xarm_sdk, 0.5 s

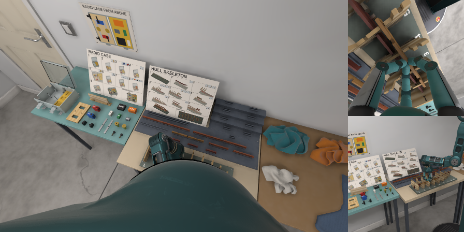R 345 56 864, -10 2 -99, -33 94 6, 1, tips 0 -7 151, 11 7 153, -6 3 151. Base. Camera 98 11 1716, 52 9 -85, 16 -99 0
arm.set_servo_cartesian([345.0, 55.8, 863.9, 176.7, -5.2, -160.7])
arm.set_gripper_position(8)
arm.move_thumb(0.0, -6.8, 151.3)
arm.move_index(11.4, 6.6, 153.0)
arm.move_middle(-5.9, 3.4, 151.0)
base.move(0.0, 0.0, 0.0)

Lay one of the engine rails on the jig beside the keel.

arm.set_gripper_position(98)
arm.move_thumb(0.0, -15.5, 150.4)
arm.move_index(18.0, 10.1, 152.0)
arm.move_middle(-15.0, 8.2, 152.5)
